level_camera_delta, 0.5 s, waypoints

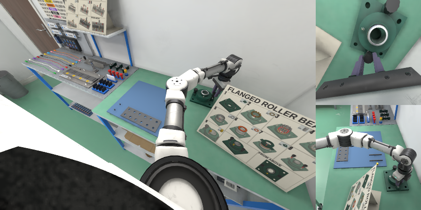R 392 502 526, 0 100 0, -15 0 99, 26. Base. Head 26 50. Camera 1433, 0 77 64, 100 0 0

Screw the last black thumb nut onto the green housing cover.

R500513500500500500492 B500500500 E499500
